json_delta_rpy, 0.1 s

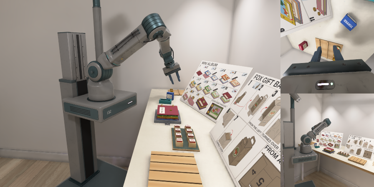R 341 459 119, 22 37 -90, -77 -50 -39, 38. Base. Camera 791 -773 370, -50 83 -26, 86 52 0

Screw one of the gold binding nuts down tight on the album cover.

{"arm": {"position": {"x": -10.3, "y": 16.4, "z": -4.3}, "rotation": {"roll": -3.7, "pitch": -0.7, "yaw": 8.9}}}
